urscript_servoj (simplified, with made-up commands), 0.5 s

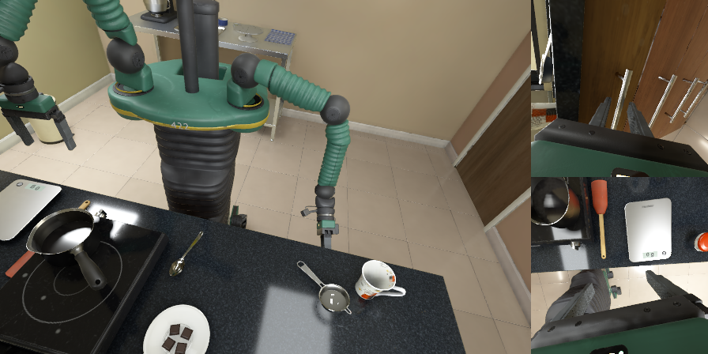R joints 23 8 -6 131 1 42 -29, 335 -342 356, 0 0 -100, 0 -100 0, 110. L joints 71 92 8 84 112 50 -96, 452 543 40, 86 5 -51, -52 9 -85, 36. Torso joints 784. Base. Camera 934 259 881, -72 4 -69, -4 99 11
right: servoj([0.3940, 0.1404, -0.1045, 2.2784, 0.0228, 0.7246, -0.5147])
right: rq_move(0)
left: servoj([1.2347, 1.6045, 0.1436, 1.4616, 1.9468, 0.8721, -1.6707])
left: rq_move(172)
set_torso([0.784])
set_base([0.000, 0.000, 0.0000])

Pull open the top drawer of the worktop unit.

left: servoj([1.2306, 1.6066, 0.1463, 1.4559, 1.9506, 0.8672, -1.6686])
left: rq_move(255)
set_base([0.000, 0.000, -0.0001])
